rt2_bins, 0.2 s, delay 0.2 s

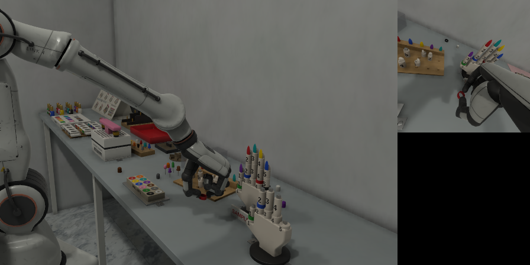R 461 -244 65, 0 13 -99, 71 -70 -9, 5, tips 24 46 154, 26 83 157, 9 62 94, -14 59 84, -31 58 76. Base. Camera -328 -705 508, 82 50 -26, 53 -85 2

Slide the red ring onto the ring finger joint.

0 97 107 146 128 129 144 255 128 128 128 128 128 128 128 128 128 128 128 128 128 128 128 128 128 128
